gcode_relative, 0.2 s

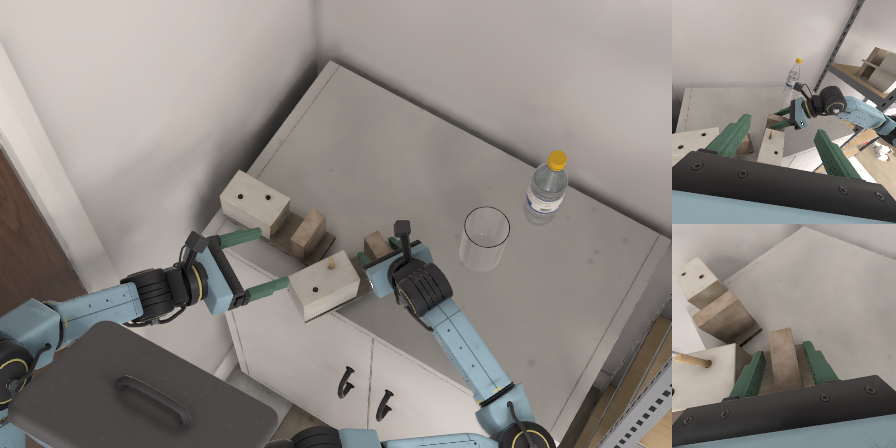R 416 -429 65, 69 19 -70, 25 -97 -1, 53. L 363 -228 262, 23 -91 -35, -96 -27 4, 88. Camera -344 -195 1904, 41 -8 -91, -22 -97 -1

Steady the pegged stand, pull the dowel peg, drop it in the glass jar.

T1 G91 G1 X-3.4 Y11.7 Z39.4 A-0.3 B2.3 C0.4 S35.9
T2 G91 G1 X-0.5 Y-6.7 Z29.5 A-2.0 B-2.3 C0.0 S88.0
